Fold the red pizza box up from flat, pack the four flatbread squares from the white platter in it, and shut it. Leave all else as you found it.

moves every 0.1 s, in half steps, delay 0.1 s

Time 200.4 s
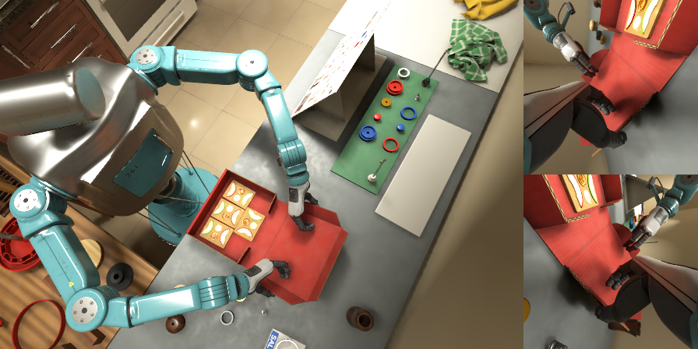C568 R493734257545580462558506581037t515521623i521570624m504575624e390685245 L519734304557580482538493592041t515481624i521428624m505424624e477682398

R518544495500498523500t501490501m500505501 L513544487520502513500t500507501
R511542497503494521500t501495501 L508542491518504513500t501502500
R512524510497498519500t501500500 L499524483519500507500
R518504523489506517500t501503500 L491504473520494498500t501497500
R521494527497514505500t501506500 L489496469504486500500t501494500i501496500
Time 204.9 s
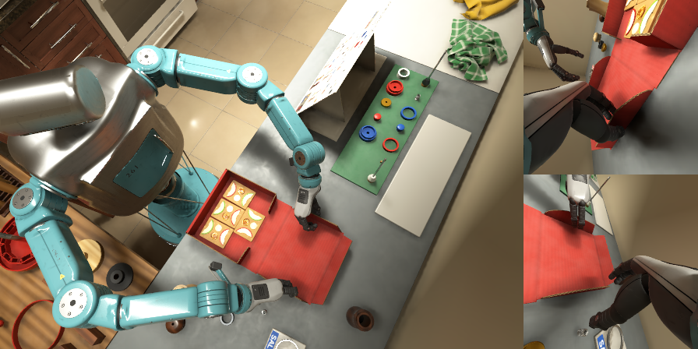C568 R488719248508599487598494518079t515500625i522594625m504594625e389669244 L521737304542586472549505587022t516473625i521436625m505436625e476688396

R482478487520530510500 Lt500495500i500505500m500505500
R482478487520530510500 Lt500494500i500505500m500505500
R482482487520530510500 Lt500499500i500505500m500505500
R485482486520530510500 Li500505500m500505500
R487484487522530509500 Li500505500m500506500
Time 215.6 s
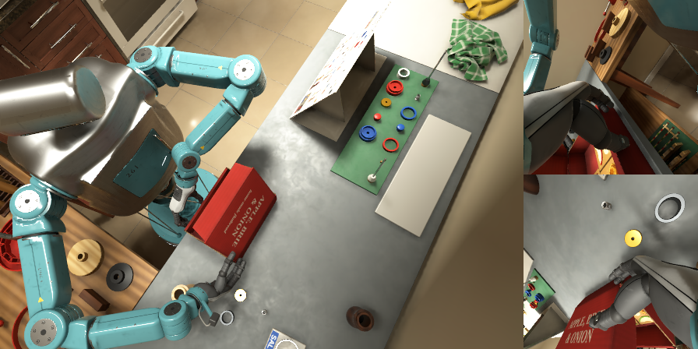C568 R463724272550511586511598481079t515500625i521594625m504593625e364686231 L423736312522596484559500581063t515492624i521415626m505414625e476672389

R489502510475482480500
R489504510477480476500
R489506510477480476500m498501500
R489506510476478478500
R492506509475476484500
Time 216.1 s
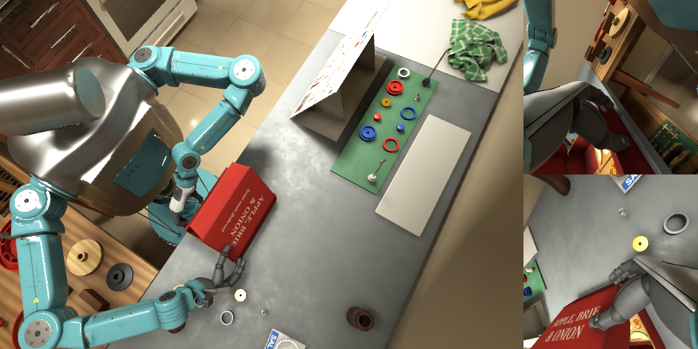C568 R461724275539522589534587464079t516499625i521594625m504592625e360686230 L423736312522596484559500581063t515492624i521415626m504414625e476672389

R494508510472476487500m497502500
R494508510471476486500e507484500
R494508510469478485500e507484500 Lm498500501
R495508508468480487500t498501499
R497508508475484491500m499500500
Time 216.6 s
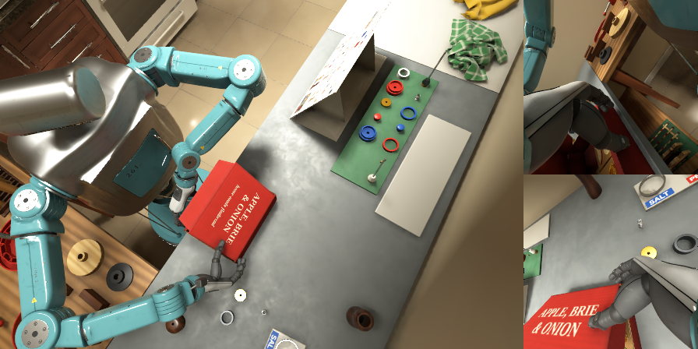C568 R458726277525540588554569453080t517499625i521594625m503595625e361683230 L423736312522596484559500581063t515492624i521415626m504415625e476672389

R500506504486492496500
Rt497502500
Rm500499501 Lm498500500
R500504500500500500500
Rt496502501m501498501
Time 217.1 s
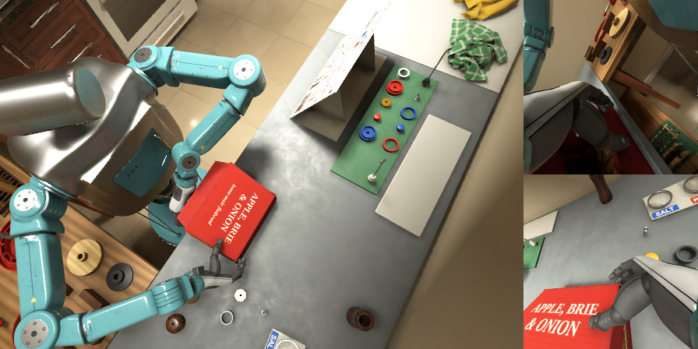C568 R458727278522547585559563450080t516499624i521594625m503595625e362683230 L423736312522596484559500581063t515492624i521415626m504414626e476672389

Rt496500501i500502500m501500500 L502496501502498501500m499500499
R499502502 L493476515506500509500
R498502503498500499500t496499500 L484454530513500517500
L481440533520500524500m501500500
R499500502 L487432525524500529500
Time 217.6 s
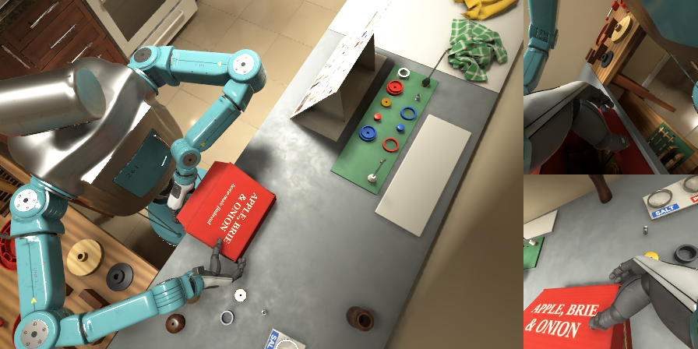C568 R458727278522547585559563450082t514498625i521596625m504595626e361683230 L421730316514599490559500581063t515492624i521415626m503414625e476665393

R500502500496500500500 L502428504525500532500
R500502500494498498500t498500500 L516432489521500530500
R499502502492496497500 L526470481513500520500
R498502503490494496500t499500500 L531514481503500507500e502518494
R500502504489494495500 L523538486498500496500
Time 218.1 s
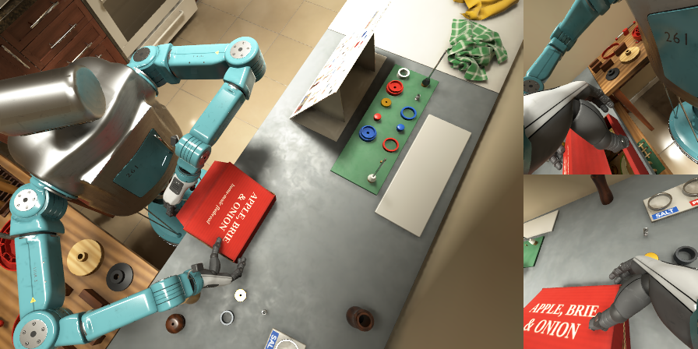C568 R457728278522551583561560448083t514497625i521596625m504595626e362682230 L423717316492599506560500580063t515492624i521415626m504414625e476664394

R498504506489494495500t498501499 L515540491492500490500
R498506506487494494500 L514538492490500486500
R498506506485494493500t496501499 L514534492487498483500t500499500
R496508510478492493500 L514532492483498478500m499501500
R495512511470490491500t495502500 L510528495479498473500
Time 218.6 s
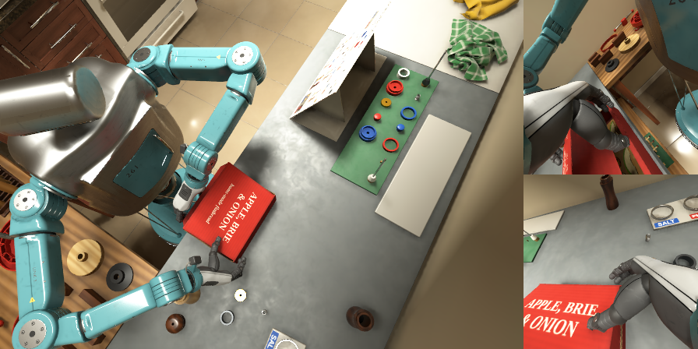C568 R457728278520559579566551445084t517497624i521596625m504595626e362681230 L427727313503600498560499580062t516492624i521415626m505414625e476665394

R496516514464488487500t493502500 L502518501477498469500t499500500
R494520513462490485500 L492508505479500473500
R495522511473496483500t489503500 L482496510490500489500t499499500e498490499
R498522506482500479500t488504500 L474484515500498507500m498499500
R500516500486500477500 L470470517508498517500
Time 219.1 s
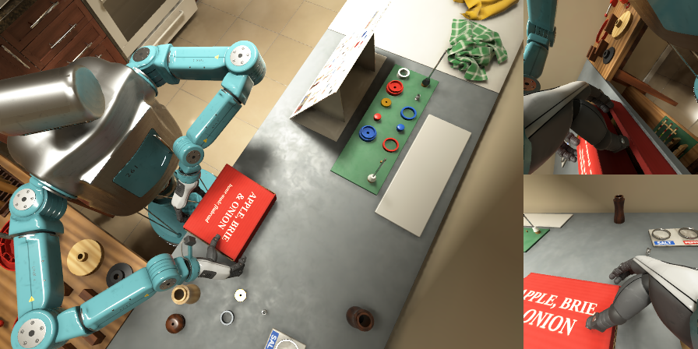C568 R457731280523574563575528440084t516496624i521596625m504595626e362681230 L426729314521597486560499580062t514492624i521415626m504415625e476662393

R499512497488500478500t493504501 L472466515512500519500t501500500m500499500
R501508498492500486500t495504501 L483478508509500513500m501500500
Rt496504501 L493492503
R499502497t497504500
Rt498505500
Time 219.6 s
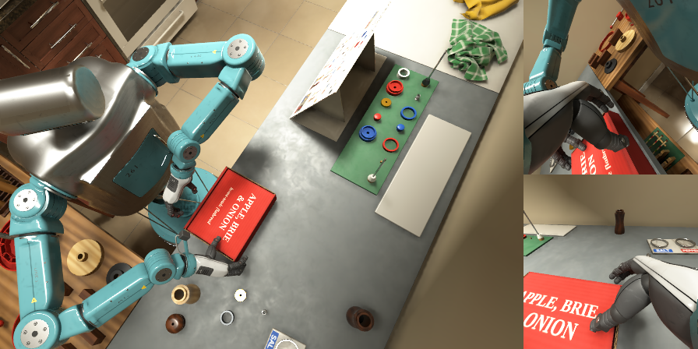C568 R457732280532575559578515439084t512497624i521596625m504595626e360684230 L421724317511599492559500581062t515491624i521415626m504415625e475659394

hold
R503488495t499504500 L517494511501494503500
R504462490499502497500e499474497 L547480527502482504500
R499438487498500499500t502501500e492458495 L572468543501472506500
R486430482492496505500t503498500e484454495 L584462550503466507500
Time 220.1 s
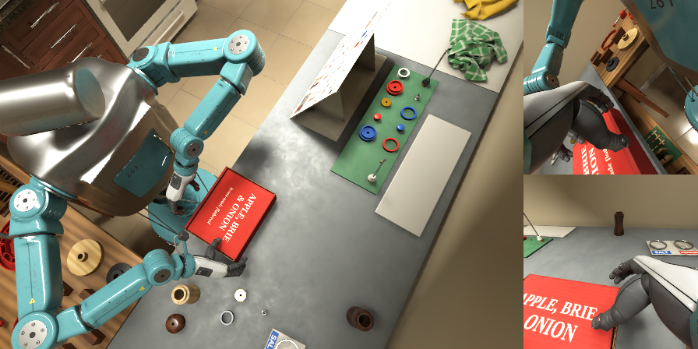C568 R457727279533575558577514438080t511501624i521596625m504595626e359679229 L427721321510599494552500585062t515491624i521415626m504415625e476658405

R475432472486492510500t503497500 L587460553503464507500
R466438467484488514500t502497500e486474500 L590460552503464507500e485494599
R464442468482486517500e477454500 L592460553504464509500e476496594
R459448467481486519500 L592460553504466509500
R461450468480486516500 L586462552503466507500
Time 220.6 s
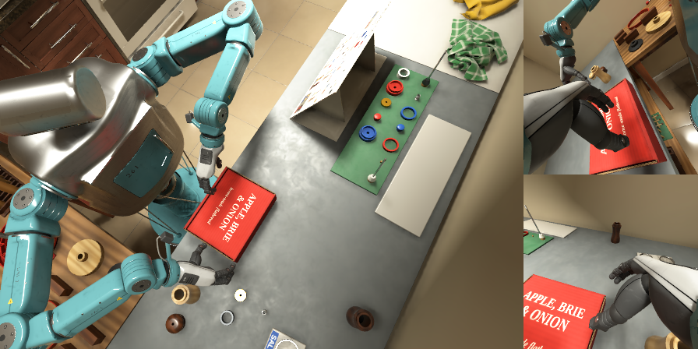C568 R449711271519585550581515443083t514498624i521596625m504595626e353668228 L451710335504600498522501597062t515492624i521415626m504415625e472658431

R463454469480486516500 L577466546504470505500
R473464476485490512500 L556474531502478504500
R487484487 L528486515
R498498496499498502500 L507496504502496501500
hold
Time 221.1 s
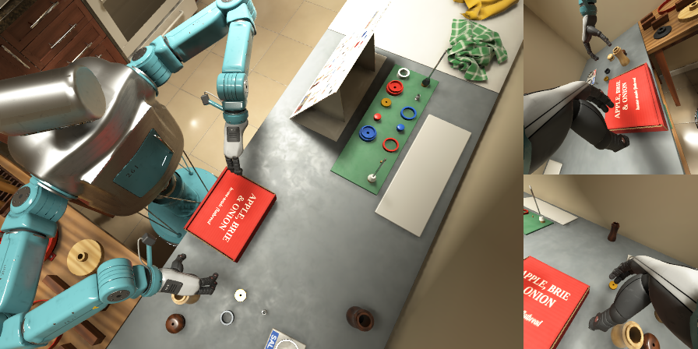C568 R441703265507591540584517448083t515498624i521596625m504595626e350664228 L465704344500600500503500600062t515492624i521415626m504415625e469659439

L499502497
hold
hold
R500500500 L500500500
hold
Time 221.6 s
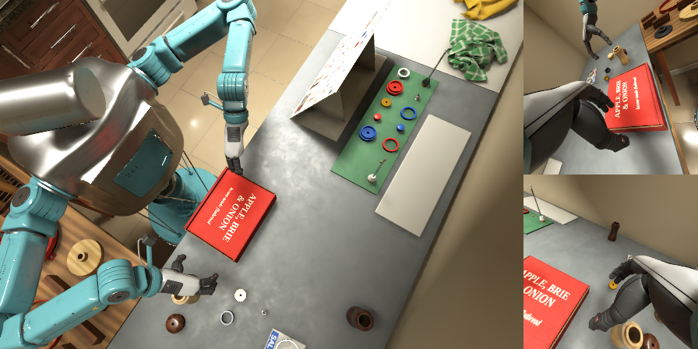C568 R441703265506591541584517448083t515498624i521596625m504595626e350664228 L465704343499600500503500600062t515492624i521415626m504415625e469659439

hold
hold
hold
hold
hold
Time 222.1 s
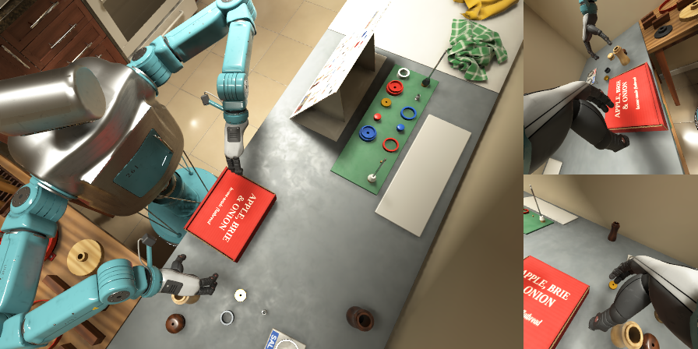C568 R441703265506591541584517448083t515498624i521596625m504595626e350664228 L465704343499600500503500600062t515492624i521415626m504415625e469659439

done
